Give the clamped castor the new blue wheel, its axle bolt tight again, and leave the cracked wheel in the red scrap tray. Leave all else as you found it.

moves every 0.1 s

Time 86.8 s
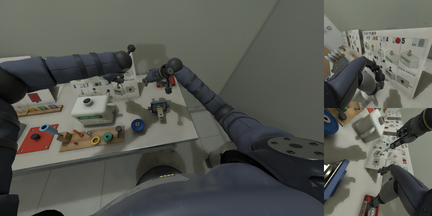C555 R490616375504589546400500508096t515491624i524602625m506602625r490540566l479539560e572603313 L439603370499597524594510466024t515473624i524434625m506434625r490457556l478459551e408542294 E484555

R484501453499493500500
R484501453499492500500
R484501454499492500500
R484501454499493500500
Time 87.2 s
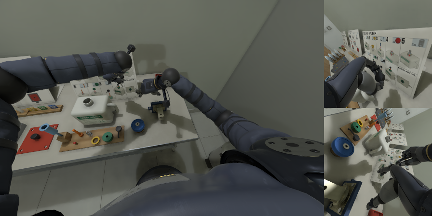C555 R483616355499589545400500497096t515491624i524602625m506602625r490540566l479539560e572607309 L439603370499597524594510466024t515473624i524434625m506434625r490457556l478459551e408542294 E484555

R484501454499493500500
R484501453499493500500
R484502453499493500500
R484506454499494500500e487513488
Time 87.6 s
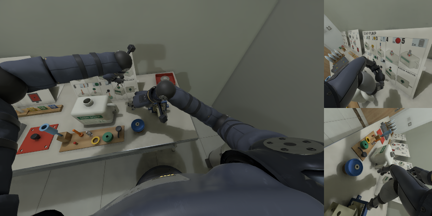C555 R475617332493589544401500485096t515491624i524602625m506602625r490540566l479539560e569611306 L439603370499597524594510466024t515473624i524434625m506434625r490457556l478459551e408542294 E484555

R485510456499496500500
R486513459498498499500
R487515464
R490513473
